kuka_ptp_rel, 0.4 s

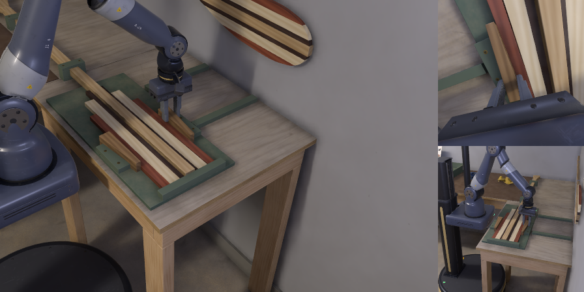R joints 10 33 98 -1 49 84, 462 -74 894, 0 -1 -100, -100 7 0, 27. Torso joints 487. Base. Camera -167 -933 1670, 53 55 -64, 76 -65 7

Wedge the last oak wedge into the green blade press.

PTP_REL {A1 0.99, A2 0.12, A3 -0.13, A4 0.01, A5 0.00, A6 -0.99}
GRIP(0.0)
